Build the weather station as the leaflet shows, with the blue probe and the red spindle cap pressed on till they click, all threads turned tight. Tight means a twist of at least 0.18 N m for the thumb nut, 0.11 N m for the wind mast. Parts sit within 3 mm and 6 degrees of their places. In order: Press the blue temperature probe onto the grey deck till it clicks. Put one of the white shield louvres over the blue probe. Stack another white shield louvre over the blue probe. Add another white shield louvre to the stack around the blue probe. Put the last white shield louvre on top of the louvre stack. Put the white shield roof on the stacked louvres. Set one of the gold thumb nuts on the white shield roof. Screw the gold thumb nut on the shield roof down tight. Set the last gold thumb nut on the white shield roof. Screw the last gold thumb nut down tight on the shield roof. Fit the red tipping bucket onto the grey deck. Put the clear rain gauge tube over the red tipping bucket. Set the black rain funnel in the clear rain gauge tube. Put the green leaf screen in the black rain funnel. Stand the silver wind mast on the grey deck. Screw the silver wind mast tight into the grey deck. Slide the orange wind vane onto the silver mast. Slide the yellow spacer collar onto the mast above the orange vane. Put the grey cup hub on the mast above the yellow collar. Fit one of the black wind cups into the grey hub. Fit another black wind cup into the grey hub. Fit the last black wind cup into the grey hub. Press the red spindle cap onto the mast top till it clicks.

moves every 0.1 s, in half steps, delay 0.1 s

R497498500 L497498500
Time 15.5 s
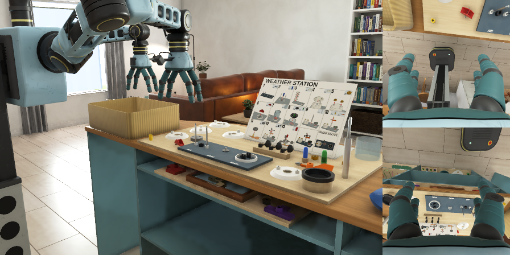C514 R494537510500600500425500566112t519434631i519566631m481566631r481434631e456477443 L454541598500600500575500434112t519566631i519434631m481434631r481566631e380492618

B503498499
B511492497
B521484494
B532476491
B540469488
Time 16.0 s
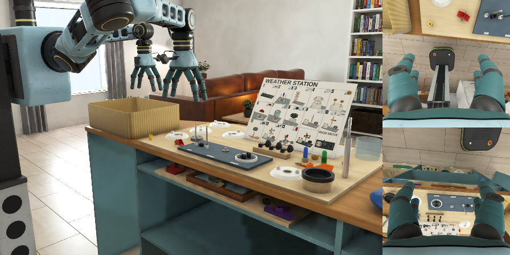C514 R500536509500600500426500567112t519434631i519566631m481566631r481434631e461478444 L460540598500600500574500433112t519566631i519434631m481434631r481566631e386492619

B547464486
L503502500 B551461485
B552460484
B551461484
B547464486
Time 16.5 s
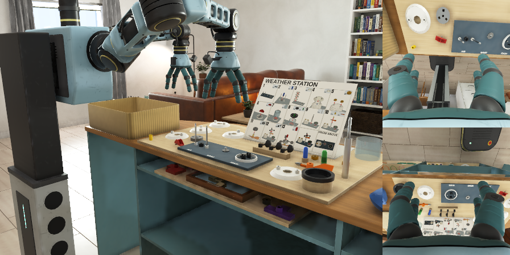C514 R532537508500600500429500571112t519434631i519566631m481566631r481434631e487477445 L497541599500600500571500429112t519566631i519434631m481434631r481566631e421492623

B542469488
B534475490
B524482492
B513490496
hold
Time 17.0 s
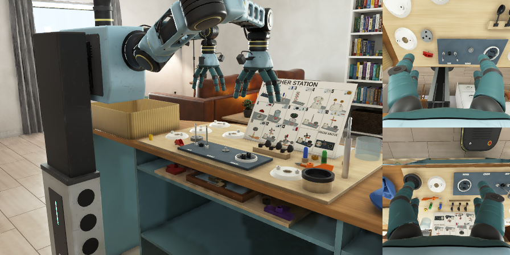C514 R554538506499600500432500573112t519434631i519566631m481566631r481434631e507477444 L523541599499600500568500427112t519566631i519434631m481434631r481566631e449492626

hold
hold
hold
hold
hold
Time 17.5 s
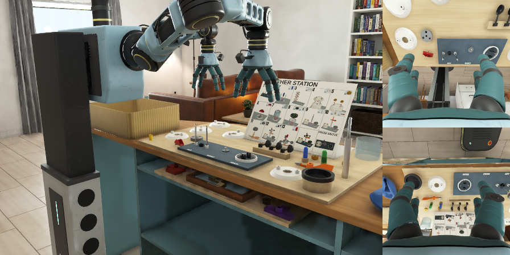C514 R553537506500600500432500573112t519434631i519566631m481566631r481434631e509477444 L522541598500600500568500427112t519566631i519434631m481434631r481566631e450492626

hold
hold
hold
hold
hold
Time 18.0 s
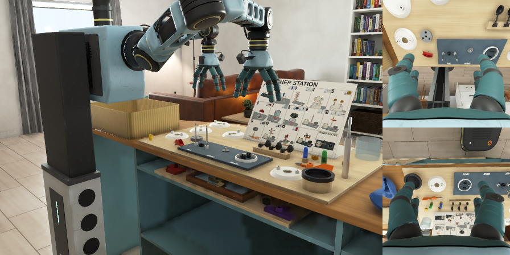C514 R553537506500600500432500573112t519434631i519566631m481566631r481434631e509477444 L522541599500600500568500427112t519566631i519434631m481434631r481566631e450492626

hold
hold
R515514514500478500500t500506500i500494500m500494500r500506500
R537530528500452500500t500512500i500488500m500488500r500512500
R560550546500424500500t500511500i500489500m500489500r500511500
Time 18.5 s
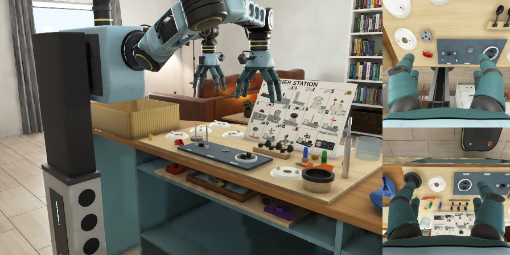C514 R555538507500600500428500570108t519438631i519563631m481563631r481437631e509478444 L522541598500600500568500427112t519566631i519434631m481434631r481566631e451492626

R578562557500404500500t500511500i500489500m500489500r500511500
R585570564502392499500t500511500i500489500m500489500r500511500
R588574567500386497500t500511500i500489500m500489500r500511500
R586576569502384496500t500511500i500490500m500490500r500510500e572674591
R586576571500382497500t500511500i500490500m500490500r500510500e560646605
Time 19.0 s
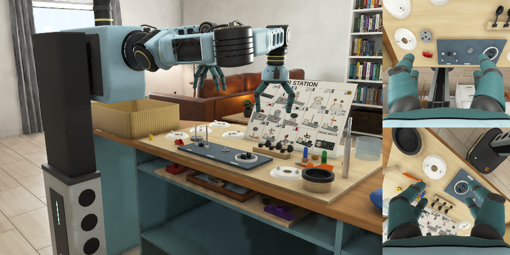C514 R571550518499600500401499511073t519456631i519545632m481545632r481455632e527500453 L522541598500600500568500427112t519566631i519434631m481434631r481566631e451492626

R586574571500382497500t500511500i500489500m500489500r500511500e549608610
R587574573499382496500t500512500i500489500m500489500r500511500
R590576574499384496500t500512499i500489499m500489499r500511499
R591578575501386494500t500506499i500488499m500488499r500512499
R585578570501390494500t500505500i500494500m500494500r500506500
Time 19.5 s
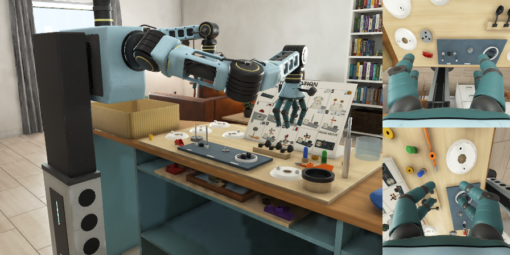C514 R588565532498600500422498438040t519474631i519530631m481530631r481470631e537522474 L522541599500600500568500427112t519566631i519434631m481434631r481566631e450492626

R575576560501398494500i500495500m500495500r500505500
R553566543501420494500t500503499i500496499m500496499r500504499
R531554527501448494500t500510497i500483495m500483495r500517495
R515534514501472494500t500503499i500495499m500495499r500505499
Rt500507498i500489497m500489497r500511497
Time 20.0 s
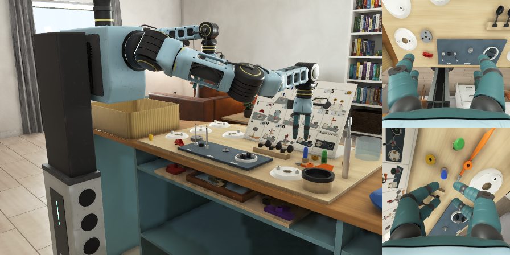C514 R601579542498600500467500405018t519482629i519517629m481517629r481483629e541526493 L522541599500600500568500427112t519566631i519434631m481434631r481566631e450492626

Rt500495502i500507502m500507502r500494502
Ri500507502m500507502r500493502
hold
R497498500
hold
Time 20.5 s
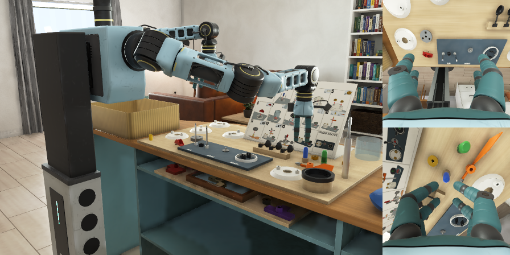C514 R601581542500600500471500404026t519478631i519521631m481521631r481479631e541526495 L522541598500600500568500427112t519566631i519434631m481434631r481566631e450492626

hold
R494496499
hold
R494496499
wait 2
R494520502
R494542502
R494558502
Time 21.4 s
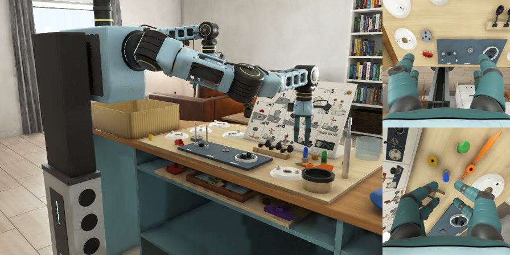C514 R601581542500600501471500404027t519478631i519522631m481522631r481478631e541526494 L522541598500600500568500427112t519566631i519434631m481434631r481566631e450492626

R496556501
R496540501499500498500
hold
hold
hold
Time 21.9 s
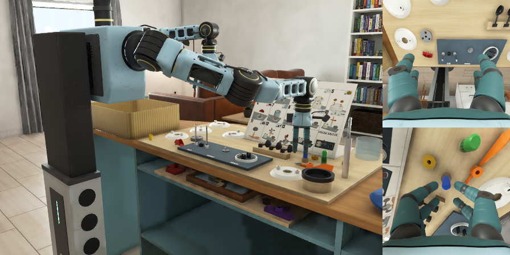C514 R601591543500600500471500404027t519478631i519522631m481522631r481478631e540529496 L522541598500600500568500427112t519566631i519434631m481434631r481566631e450492626

hold
Rt500505500i500496500m500496500r500504500
hold
Rt500505500i500496500m500496500r500504500
Rt500505500i500496500m500496500r500504500
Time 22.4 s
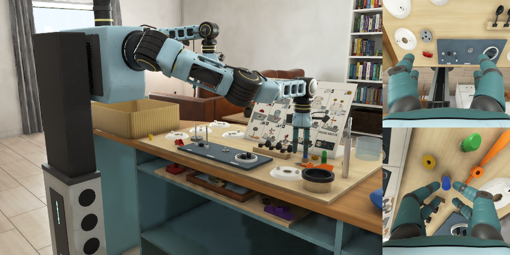C514 R601591543500600500471500404020t519482631i519519631m481519631r481481631e540529496 L522541598500600500568500427112t519566631i519434631m481434631r481566631e450492626

Rt500505500i500496500m500496500r500504500
Rt500505500i500496500m500496500r500504500
Ri500499500m500496500r500504500
Rt500500499i500501500m500496500r500504500
Rm500496500r500504500
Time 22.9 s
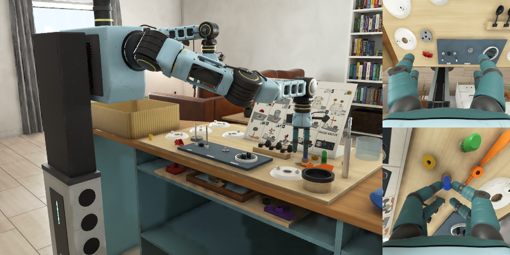C514 R601591543500600500471500404013t519487632i519517631m481514631r481486631e540529496 L522541598500600500568500427112t519566631i519434631m481434631r481566631e450492626

Rm500496501r500504501
Rm500496500r500504500
Rt500499500m500495500r500505500
Rm500495500r500505500
Rt500506498i500490497m500491496r500509496
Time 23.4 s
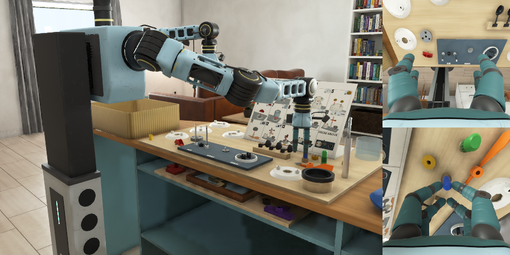C514 R601591543500600500471500404015t519486631i519517631m481508631r481492631e540529496 L522541598500600500568500427112t519566631i519434631m481434631r481566631e450492626

Rt500518491i500472486m500475484r500525484
Rt500527484i500460473m500463469r500537469
Rt500528482i500458469m500462466r500538466
Rt500527484
hold
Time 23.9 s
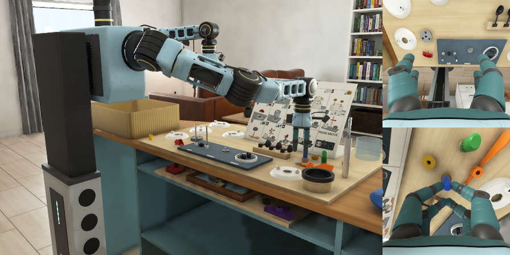C514 R601591543500600500471500404009t519489629i519514630m481505630r481495630e540529496 L522541598500600500568500427112t519566631i519434631m481434631r481566631e450492626

hold
Rt500525487m500495495r500505495
Rm500509500r500490500
Rm500510501r500490501
Rt500526486m500512502r500488502
Rm500513502r500487502
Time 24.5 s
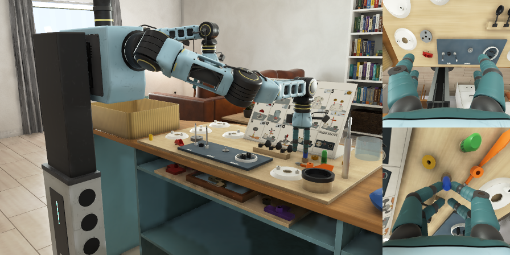C514 R601591543500600500471500404009t519489630i519514630m481512630r481488630e540529496 L522541598500600500568500427112t519566631i519434631m481434631r481566631e450492626

Rm500510501
hold
hold
hold
R494464499 L473494517500496500500t500494500i500506500m500506500r500494500
R489430495 L447490536500490500500t500488500i500512500m500512500r500488500
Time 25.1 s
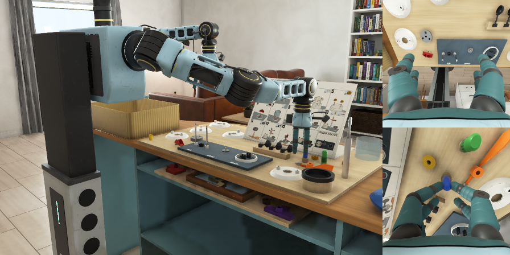C514 R601591543500600500471500404009t519489630i519514630m481523631r481477631e540529496 L522541598500600500568500427112t519566631i519434631m481434631r481566631e450492626

R467396482500504500500 L412484559500484500500t500491501i500508501m500508501r500492501
R441380469500508500500 L386480574500480500500t500491502i500514503m500514503r500486503
R419372455500512500500 L370478583500478500500t500497500i500503500m500503500r500497500
R408370448501514502500 L365476587500478500500t500491500i500514501m500514501r500486501
R403370444500514503500 L365476587500478503500t500479500i500533498m500533498r500467498
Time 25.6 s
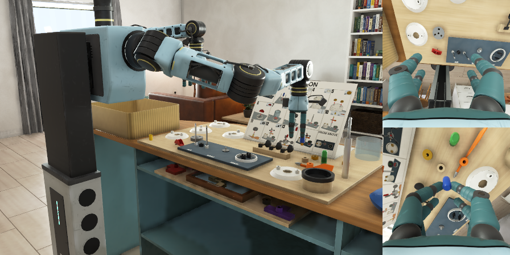C514 R595573539501600500467501405009t519489630i519514630m481523631r481477631e540525484 L507538609501600500575499434088t519553633i519448633m481448633r481552633e437491640

R402372442498514504500 L364476588500478503500t500498500i500503500m500503500r500497500
R400372446498514504500 L364478588500478503500t500509499i500487498m500487498r500513498
R395378453498514504500 L364476588500476503500t500514498i500480498m500480498r500520498
R379392471500516503500 L364476588500476503500
R365412494500516503500 L364476588500476503500e356502512
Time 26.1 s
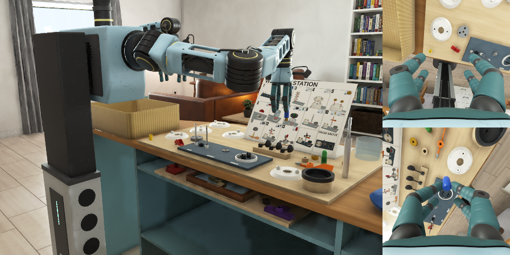C514 R576549529502600500459501409009t519489630i519514630m481524631r481477631e535514466 L481534626501600500584499446084t519551632i519451632m481451632r481549632e410492652

R354442523500516503500 L362476589500476503500
R349466547499514506500 L364478588500478503500
R348486562499514506500e522514538 L365478590500478503500
R348494572499514506500e532512556 L366478588501478504500
R349498574500514503500e538502566 L370476586501478504500
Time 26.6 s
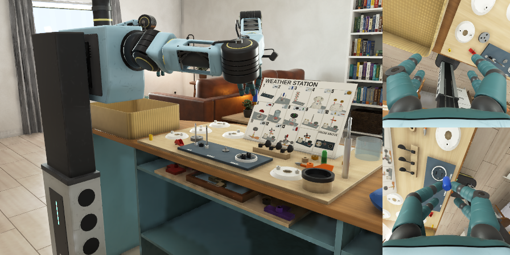C514 R549537532501600500450501414009t519489630i519514630m481524631r481477631e534509463 L455529642501600500591499459091t519554631i519447631m481447631r481553631e381494652

R348502577500514503500e543492580 L375478580501478502500
R357516583501516502500e543484597 L396482565501482502500
R372534592500516503500e543488615 L419486548501486502500
R400562601500516503500e534498623 L449490529
R431588606501516502500e521518622
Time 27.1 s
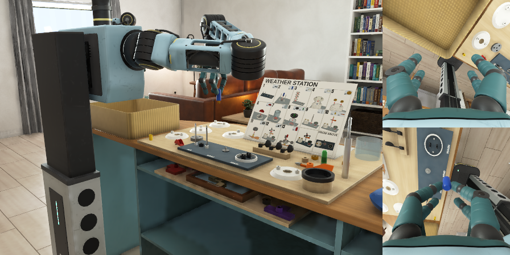C514 R521539548501600500441500419009t519489630i519514630m481524631r481477631e542508479 L433526657501600500596499472091t519554631i519447631m481447631r481553631e362497645

R458608609501516502500
R475618609504516502500 L497498500
R483624606503514500500
R485626607503514500500
R486624604504512499500
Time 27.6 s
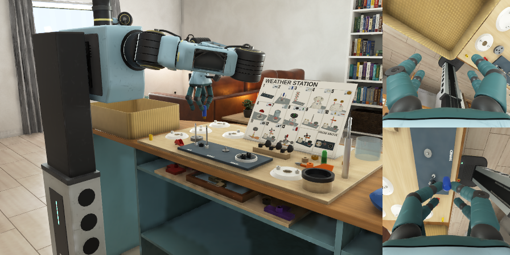C514 R512558569500600499433499426009t519489630i519514630m481524631r481477631e544515501 L430525659500600500596500474091t519554631i519447631m481447631r481553631e360498644

R488620597504512499500
R492602575503510498500
R495582551
R497552527503504498500
hold
